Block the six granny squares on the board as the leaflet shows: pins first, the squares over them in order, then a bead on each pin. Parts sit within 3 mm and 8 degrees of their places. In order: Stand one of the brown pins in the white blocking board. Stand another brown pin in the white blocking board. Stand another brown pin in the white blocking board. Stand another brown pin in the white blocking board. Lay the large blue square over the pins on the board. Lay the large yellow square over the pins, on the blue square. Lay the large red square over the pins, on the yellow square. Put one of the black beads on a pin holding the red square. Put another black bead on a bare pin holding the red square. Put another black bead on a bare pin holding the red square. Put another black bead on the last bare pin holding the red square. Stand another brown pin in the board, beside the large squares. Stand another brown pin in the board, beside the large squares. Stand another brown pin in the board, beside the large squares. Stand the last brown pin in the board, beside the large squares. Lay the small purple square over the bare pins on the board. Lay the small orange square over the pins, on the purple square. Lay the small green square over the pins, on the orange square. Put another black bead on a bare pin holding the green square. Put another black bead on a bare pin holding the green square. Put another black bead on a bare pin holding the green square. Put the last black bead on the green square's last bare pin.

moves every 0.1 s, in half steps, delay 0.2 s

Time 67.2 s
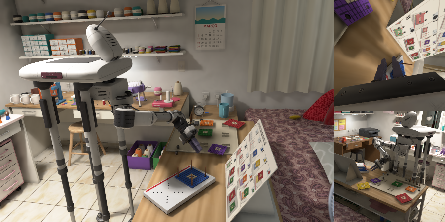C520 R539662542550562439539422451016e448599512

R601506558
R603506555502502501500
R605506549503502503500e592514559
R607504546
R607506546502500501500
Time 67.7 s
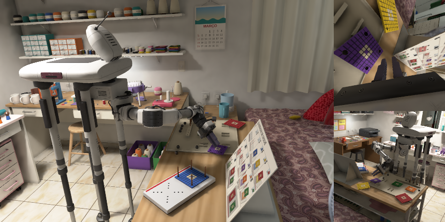C520 R565664558546565439539424448016e479605523

R607510544502502501500
R604512542
R584518534503500499500e552516561
R558520523e534516543
R531512509e518512523
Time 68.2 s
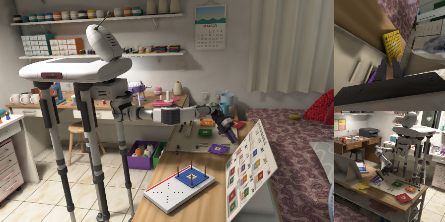C520 R592667571544567440539426446016e501611542

hold
hold
R499498497500500500500
hold
hold
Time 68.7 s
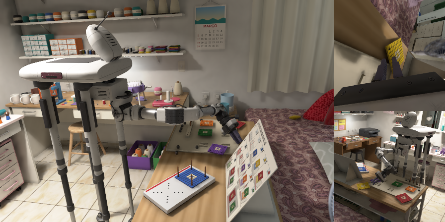C520 R598669573544567440539426446016e505613548

R500500500
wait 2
R505512489
R511524479500498500500
R513528475
R511524479
R512518483
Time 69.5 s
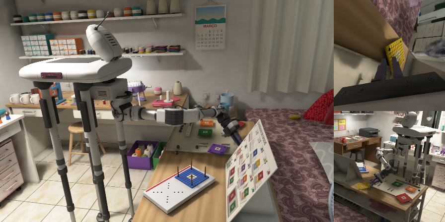C520 R599672570544567440540426446016e505614547

R511514485
R508510492
hold
hold
hold
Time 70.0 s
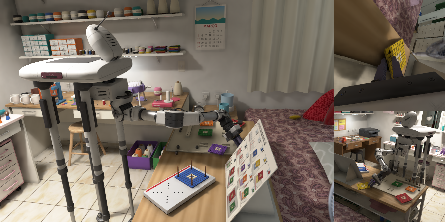C520 R602676566544567441540426446016e505617547

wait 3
R501500498
R502498496
R502498494
R502498494
R503492493493500495500
R506486492487500490500
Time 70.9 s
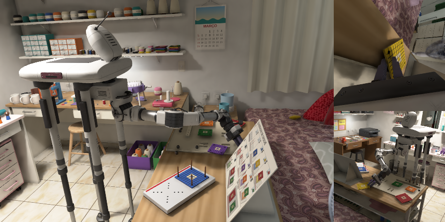C520 R602676565545567441540426446016e505617547

R505484493487500490500
R505486493490500493500
hold
hold
hold
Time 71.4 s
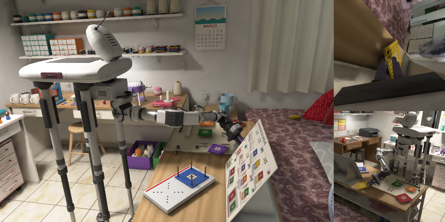C520 R603673563548559435535419453016e505616547

R500500500499500497494
hold
R500500500500500500494
hold
hold
R500500500500500500497
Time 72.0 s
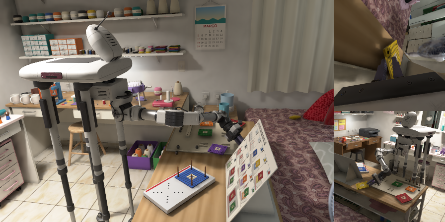C520 R603673563549558435534418453016e505616547

hold
R500500500500500500497
Re501490503
hold
hold
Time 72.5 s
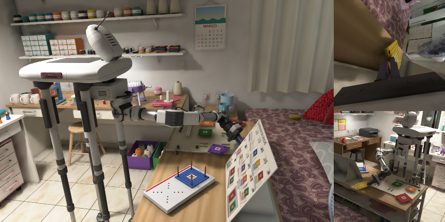C520 R603672563549558435534418453008e505616547

hold
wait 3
R501504498
hold
hold
hold
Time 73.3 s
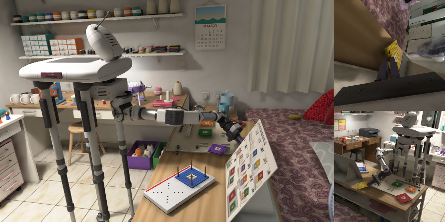C520 R603672563549557435534418453008e505615548

R501490498494500498500
R503478497487500495500
R503462497488500493500
R503450497492500494500
R502448496
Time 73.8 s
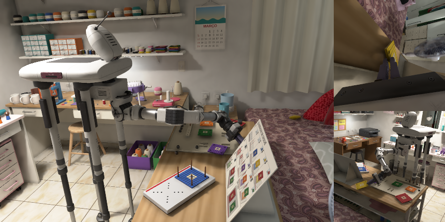C520 R604670563551552431531415458007e506614548

R501458498498500499500
R501476498
hold
hold
hold
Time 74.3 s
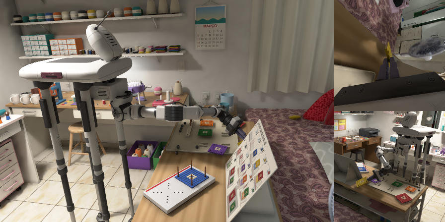C520 R604660562552549430530413461006e505609548

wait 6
R500498500
hold
hold
hold
R491484522498500499490
R480472546495500496500e506478516
R465476572493498495500e511476524
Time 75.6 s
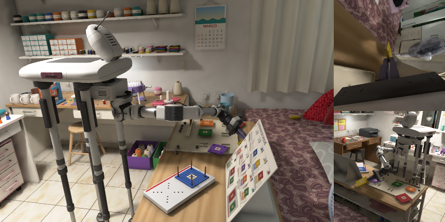C520 R604659562552549430530413461006e505609548

R448488580492498494500
R428496572489498491500
R411494547486498487500
R400494510486498487500e482482477
R397494476485500489500e469478461
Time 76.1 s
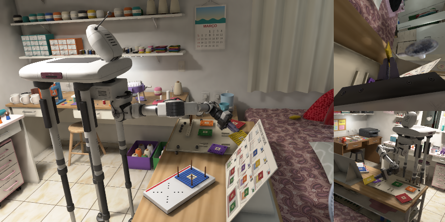C520 R593655579556542428525409467006e507605552

R401496451487500490500e457474449
R407498438489500491500
R411496427489500491500
R416496421488500493500
R420496418490498493500e428470443
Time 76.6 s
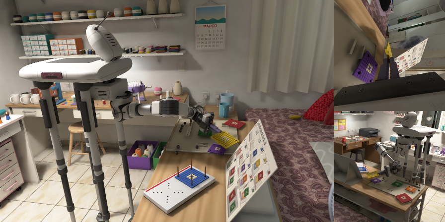C520 R567653573561527425516404479006e498600541

R423496415490498493500e425464451
R426496414492500492500e420464453
R428498413492500492500e415472455
R431498412492500494500e400496444
R431496412492498494500e381522438
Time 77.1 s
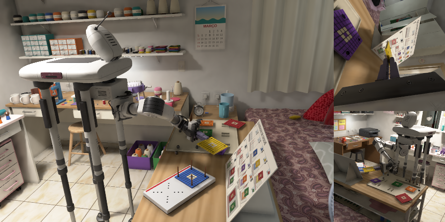C520 R547652551564515424509401488006e479592527

R431496412492498494500e363534439
R430498414492498494500e350538449
R430500414492498494500e339542464
R435502418492498492500e345542482
R449512437492498492500e388532493
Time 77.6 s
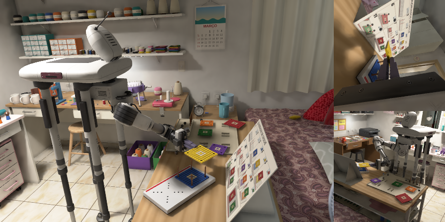C520 R529651528565507424504400495006e446596512

R467520460e431530499
R484516480e468520499
hold
hold
hold
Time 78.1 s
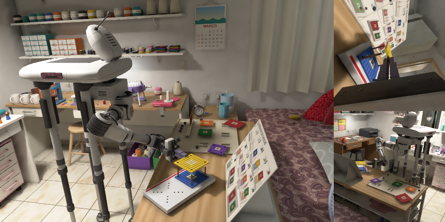C520 R517654514566500425500400500006e420605509

hold
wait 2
R499508497
R499514497501498503500
R499518497
R499516497
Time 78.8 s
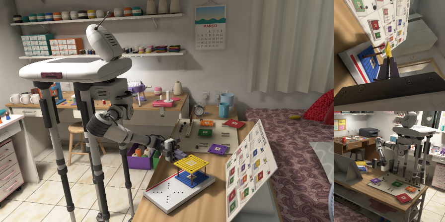C520 R517655513566500425500400500006e420605509

R500514500
R500512500
R500508500
hold
hold
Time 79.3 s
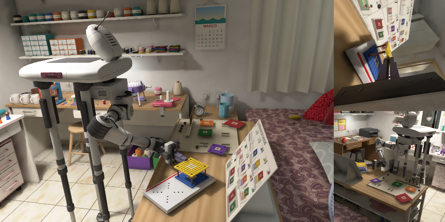C520 R517659513567501426501400499006e420607509

hold
R499512502504498502500
R501524503507498505500
R501532503511500509500
R502532501512500512500
R500524500513500510500e499490502
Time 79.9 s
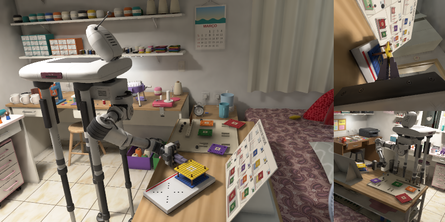C520 R517663513567505426503400496006e420608509

R500518500509500508500
hold
hold
hold
R498500499500500500515
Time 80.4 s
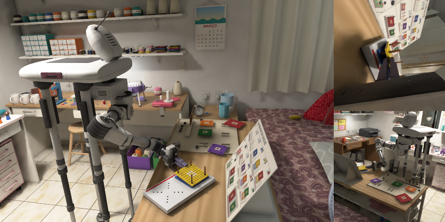C520 R517668513566516427510401488006e420608509

R500500500500500500509
R500500500
hold
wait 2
R500500500502500501500
R501502498507500505500
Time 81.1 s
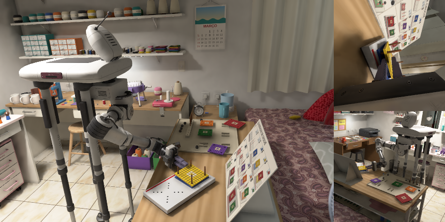C520 R517668513566516427510401488015e420607509

R501502498512500512500
R501502498519500517500
R501502498524502521500
R502502501527502524500e482458512
R502502501527502524500e472474510
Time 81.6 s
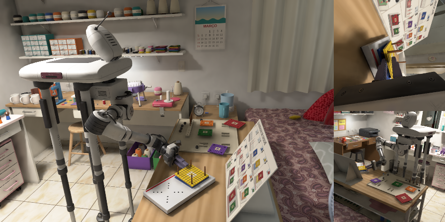C520 R517668513564529429519404478015e418603510

R500502500526500522500e472488510
R500502500523500518500e473494506
R498504504516500513500
R496506505509500508500
R494506508
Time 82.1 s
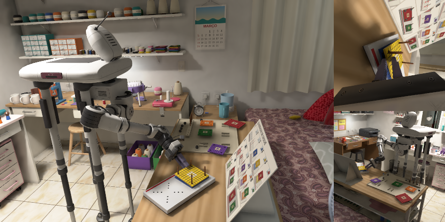C520 R518668513555556438537417458015e412596512

R492504509
hold
hold
hold
hold
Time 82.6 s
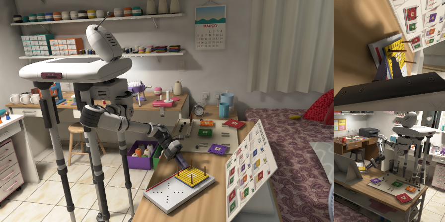C520 R516670515554559440539419456015e412596513

R499500502
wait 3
R492478509e485498504
R489458521e476504505
R508458543e513506495
R539472562
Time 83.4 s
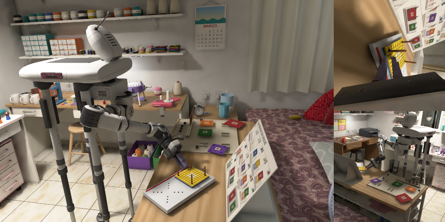C520 R516668516554559440539419456015e411595513

R562486579499498502500
R569492588497496501500
R571496593498496499500e646510499
R570500595e648512511
R571500593500498500500e646510525
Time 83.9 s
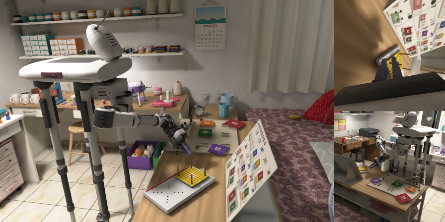C520 R525661533554559440540419457015e430598510

R571502593500496500500e640500540
R571502593e630500547
R571502593498496499500e622512554
R568502594e614518559
R568504596500496500500e606522567
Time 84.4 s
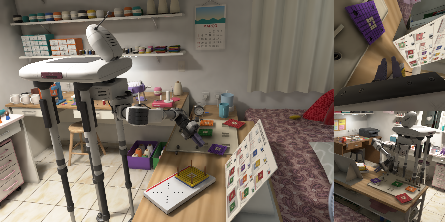C520 R544661558556558441541419458015e467599518

R568504596500496500500e596516571
R565504597
R562504598498496499500e581504585
R560502599e574502590
R557500601498496499500e566504591
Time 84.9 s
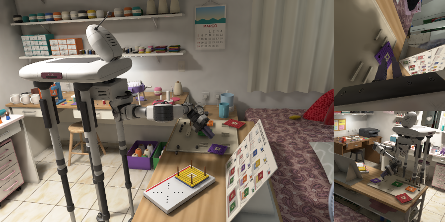C520 R561662583557558442542419460015e495604536

R556504604500496500500e559516591
R553504605501496498500e552520592
R548504606501496498500e544514595
R546504607498494499500
R542502609
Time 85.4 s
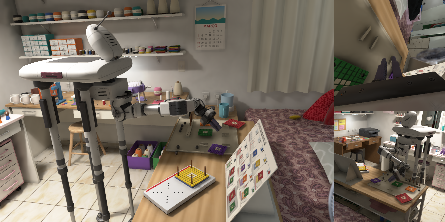C520 R576663611559557443543418462015e512607561

R537502612500496500500
R535504613500494500500e518514606
R533504612e511510611
R533506612499496497500
R533510612501496498500
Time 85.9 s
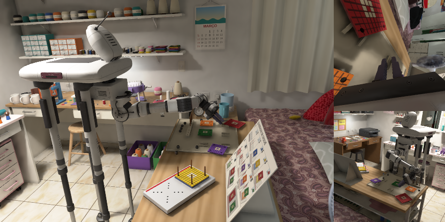C520 R587664640561557445544418464015e520612589

R531514607500494500500
R524516586
R518518560
R511514531
hold
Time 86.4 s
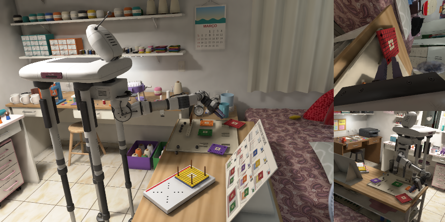C520 R594667667562556446545418466015e518618618

hold
hold
hold
hold
hold
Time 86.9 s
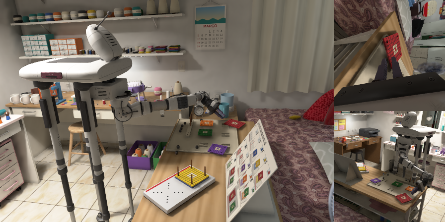C520 R595669671563556447545417466015e517620623

hold
R512512492498498499500e501500498
R522522485e502506496
R523526482e501508498
R520522483e505512493
R518516484500498500500
R514514487
